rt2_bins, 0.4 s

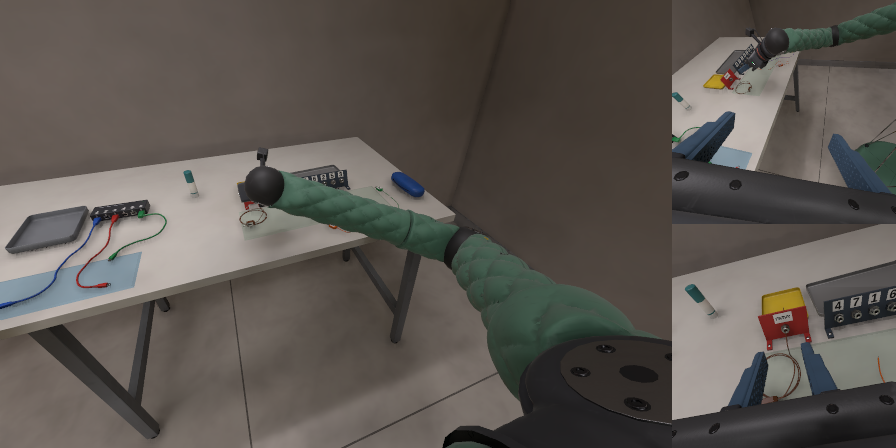R 869 -205 107, 84 -12 -53, -13 -99 1, 40. L 609 240 299, 16 -86 -49, -95 0 -31, 110. Camera 137 -42 526, 69 -40 -60, -49 -87 1

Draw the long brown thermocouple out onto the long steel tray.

0 132 129 126 128 129 125 162 128 128 128 128 128 128 0
